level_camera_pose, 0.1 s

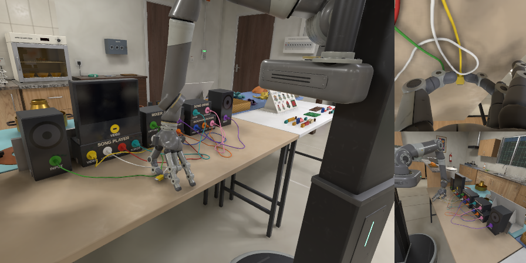R -112 427 721, -10 96 -24, 79 -7 -60, 13, tips 0 -19 157, 30 116 164, 0 17 159, -30 104 173. Base. Camera 437, 1 32 95, 100 -4 0
R472607430490596476579493440013t500500500i500500500m500500500r500500500 B500500500

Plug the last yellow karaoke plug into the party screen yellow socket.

R469603427490597476579494439000t500516492i500492505m500474485r500501499
